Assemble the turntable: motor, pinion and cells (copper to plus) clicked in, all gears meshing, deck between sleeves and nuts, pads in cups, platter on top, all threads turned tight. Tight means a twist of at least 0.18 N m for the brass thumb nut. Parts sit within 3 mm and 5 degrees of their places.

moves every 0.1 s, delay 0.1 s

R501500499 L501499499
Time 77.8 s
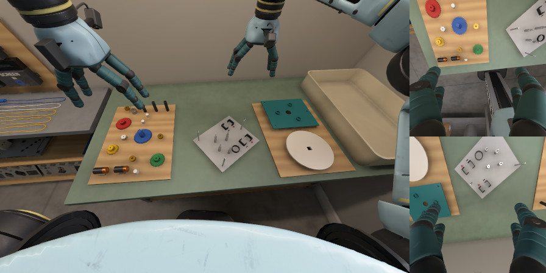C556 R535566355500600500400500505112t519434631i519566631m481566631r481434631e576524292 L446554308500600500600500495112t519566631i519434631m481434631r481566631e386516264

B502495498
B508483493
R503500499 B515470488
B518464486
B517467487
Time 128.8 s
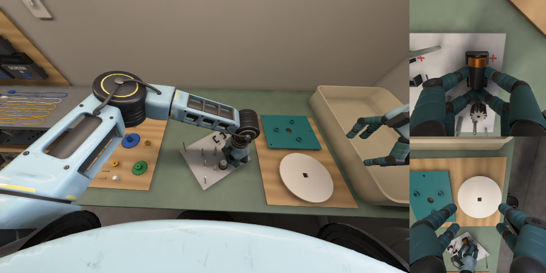C556 R603582291500600500495500400064t519460631i519540631m481540631r481460631e624558225 L526634308499600500552500415018t519516630i519482631m481496627r481505627e453555306

hold
hold
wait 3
L499499499500500500500
hold
hold
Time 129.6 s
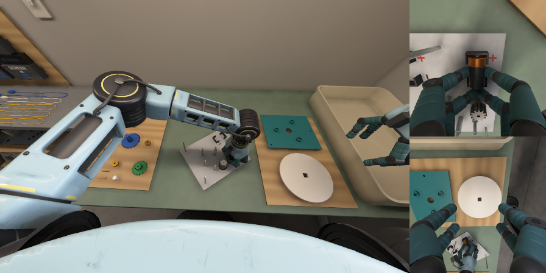C556 R603582291500600500495500400064t519460631i519540631m481540631r481460631e624558225 L526634308499600500552500415018t519516630i519482631m481496627r481505627e453555306

hold
Lt500476488i500538477m500526480r500474480
L499498500t500496499i500507498m500505498r500495498
L499498500500499499500t500502500i500498500m500498500r500502500
Lt500503500i500496500m500495500r500505500
Lt500505500i500494500m500489501r500511501
Lt500507500i500494499m500486502r500513502
Lt500505500i500498500m500487503r500512503
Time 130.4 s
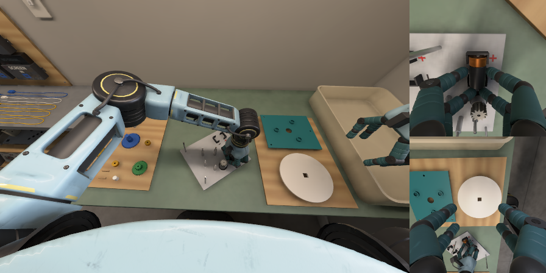C556 R603582291500600500495500400064t519460631i519540631m481540631r481460631e624558225 L526633308500600500553500415029t519521630i519476631m481488628r481513628e453555306

Lt500501500i500501500m500491502r500509502
Lr500506502
L498499499i500501500m500497501r500503501
L498494499
L498484499
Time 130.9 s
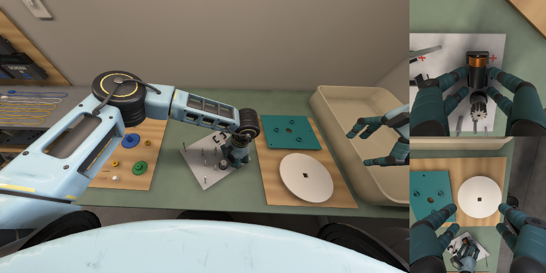C556 R603582291500600500495500400064t519460631i519540631m481540631r481460631e624558225 L526633308500600500553500415032t519524630i519476631m481477630r481524631e453555306

L493471498500497500500t500502500i500498500m500498500r500502500
L483461496500492500500
L468457493500485500500i500499500
L452460491500477500500
L439467489500470501500
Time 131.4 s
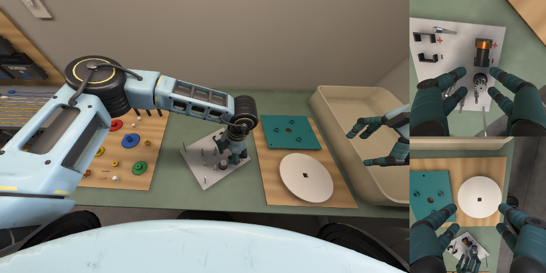C556 R603582291500600500495500400064t519460631i519540631m481540631r481460631e623558225 L519620307500600500562500421035t519526630i519475631m481475631r481525631e446548307

L432475487500466501500
L429482487499464501500
L427488487499464501500
L427493488499463501500e431493474
L426496489499463501500e432495466
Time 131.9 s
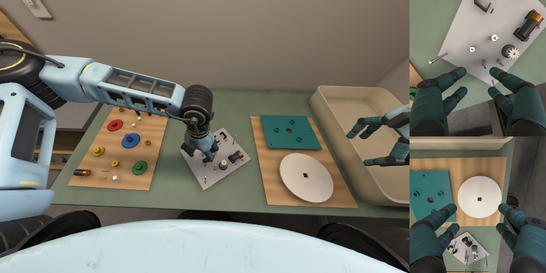C556 R603582291500600500495500400064t519460631i519540631m481540631r481460631e624558225 L490611302501600501592500461035t519526630i519475631m481475631r481525631e418540303

L427498492499463501500
L426501496499463501500
L427503501499463501500
L427505506500463501500
L427506507500463501500
